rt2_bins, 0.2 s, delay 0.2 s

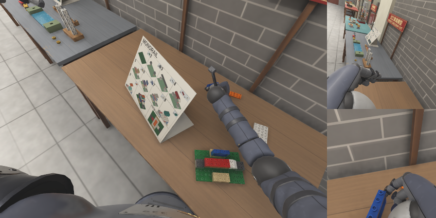R 725 -115 69, 57 35 -74, 53 -85 0, 38, tips 18 10 125, 14 83 125, 6 44 64, -10 41 57, -22 41 52. L 420 370 559, 73 -39 -56, -52 -85 -8, 96, tips 15 12 123, 21 -106 124, 4 -106 125, -13 -107 122, -28 -104 102. Base. Head 13 55. Camera 120 17 680, 55 12 -82, 22 -98 0

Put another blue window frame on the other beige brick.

0 131 117 160 138 115 150 192 128 140 124 129 117 124 128 128 128 128 129 128 128 128 128 128 128 128 128 128 128 0 128 128 128 128 128 128 128 128 128 128 128 128 128 128 128 128 128 128 128 128
